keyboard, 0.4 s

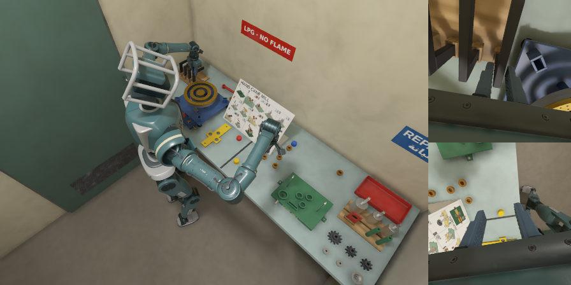R 216 980 589, 0 100 0, -69 0 -72, 46. L -165 1195 1424, -5 100 -5, 68 0 -74, 20. Base. Camera 2153, -1 83 56, 100 2 0

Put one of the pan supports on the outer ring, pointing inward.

L> r3 x20
